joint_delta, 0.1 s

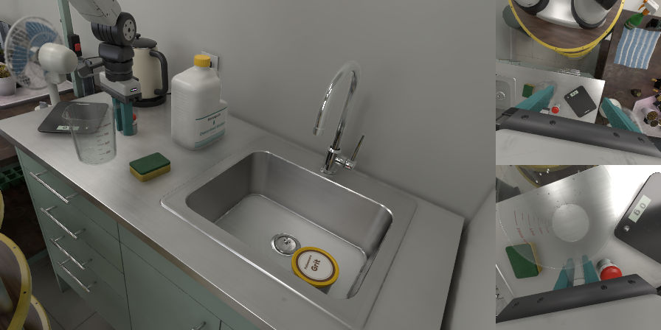R joints -20 41 -5 98 -9 44 23, 607 -9 217, 0 0 -100, 2 100 0, 20. L joints -15 -9 -3 108 -10 83 13, 403 153 537, 0 0 -100, 0 100 0, 110. Camera 153 -731 681, 69 46 -56, 62 -77 12

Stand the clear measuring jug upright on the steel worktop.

R502506502497501501497480
